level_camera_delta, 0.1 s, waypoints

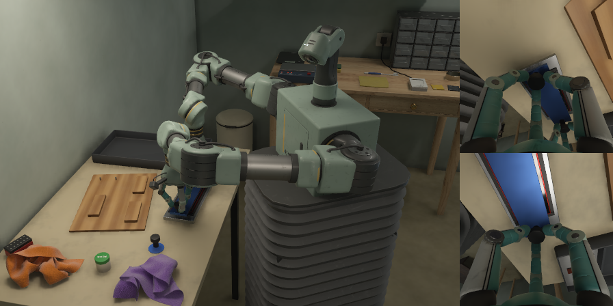R -126 855 1363, 0 100 0, -47 0 88, 24, tips 0 -20 146, 18 10 146, -17 9 146. L -170 855 1190, 0 100 1, -98 0 17, 28, tips 0 22 146, 21 -11 147, -18 -11 147. Base. Camera 915, -1 49 87, 100 2 0

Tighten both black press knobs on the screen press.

R499500500500500500486t500512495i485490492m518492491 L500500500500453500483t500493497i490505496m508505496 B500500501
